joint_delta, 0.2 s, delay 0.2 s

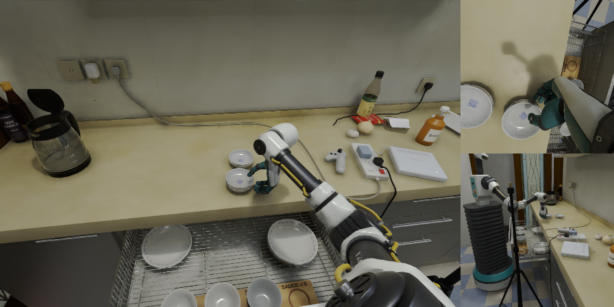R joints 17 49 92 54 -98 152, 472 -491 915, 63 37 -68, -59 -34 -73, 32, tips 15 24 124, 21 70 125, 4 70 126, -13 71 122, -28 73 109. Torso joints 373. Base. Head -38 37. Camera 71 -59 1487, 62 -49 -62, -61 -79 1

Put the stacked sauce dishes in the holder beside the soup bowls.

R515463473459502480500t500500500i500500499m500500500r500500500l500500500 B500500500
